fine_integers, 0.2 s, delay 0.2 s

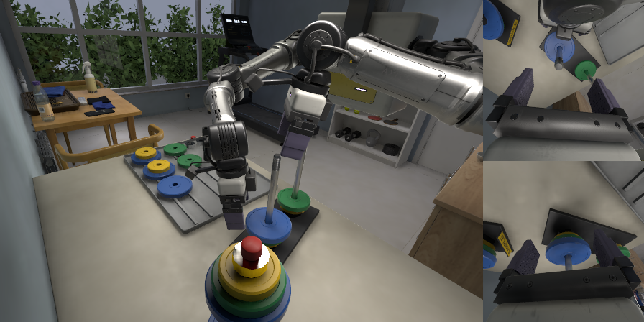R 574 63 107, -11 13 -99, -72 -69 0, 94. L 503 124 288, 12 -12 -99, -72 -70 0, 94. Base. Camera 877 393 479, -59 -65 -48, -76 65 6
57429,6280,10739,-28140,12068,2386,9400,50281,12414,28753,28247,-11901,2378,9400,0,0,0

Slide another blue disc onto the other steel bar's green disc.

57539,6167,10777,-28142,12075,2373,9400,50359,12327,28780,28241,-11903,2391,9400,2398,39,-1341
